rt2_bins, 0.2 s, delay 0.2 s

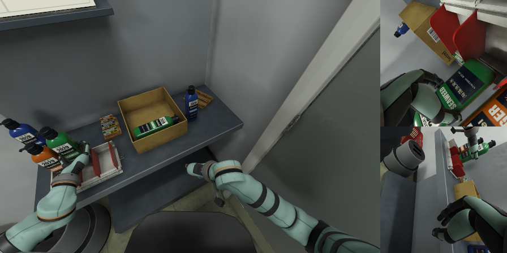R 322 -14 860, 32 -7 -94, 29 96 3, 15, tips 12 26 104, 18 53 105, 4 53 105. L 351 428 959, 62 78 -7, -78 62 0, 52, tips 14 -6 105, 19 -70 105, 5 -71 105. Base. Head 1 48. Camera 107 4 1420, 62 1 -79, 2 -100 0

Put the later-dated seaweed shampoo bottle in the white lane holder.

0 128 128 128 128 128 128 208 128 128 128 128 128 128 128 128 128 128 128 119 128 128 128 138 128 128 128 128 128 128 128 128 128 128 128 128 128 128
